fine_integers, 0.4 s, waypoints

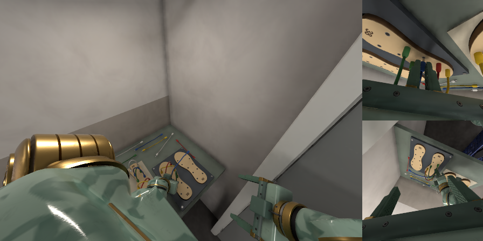R 310 37 305, 18 63 -76, -83 -32 -46, 100. L 259 314 47, 50 27 -82, -50 87 -2, 11. Base. Head 46 39. Camera 90 62 707, 54 56 -63, 72 -70 0
31015,3693,30549,-21068,12453,2303,10000,25883,31433,4677,-6603,24570,1834,1072,0,0,0,7988,6816

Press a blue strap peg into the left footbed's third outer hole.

31019,3698,30552,-21069,12452,2304,10000,25837,31455,3893,-6604,24577,1827,0,0,-1,0,7981,6818
